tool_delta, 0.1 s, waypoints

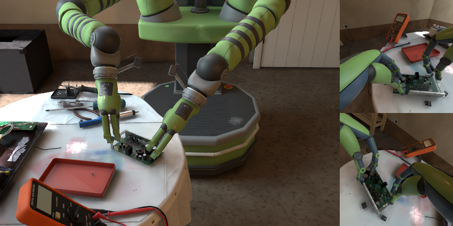R -157 553 798, 2 100 4, -4 4 -100, 11, tips 15 28 147, 23 54 144, 6 54 144. L -48 567 763, -48 87 14, 27 0 96, 28, tips 16 -19 147, 24 -58 144, 7 -65 142. Camera 604, -1 52 85, 100 2 0

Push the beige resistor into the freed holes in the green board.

R500501501499500500501t500500500i500500500m500500500 L497501506501500501485t503473499i496520491m500505498
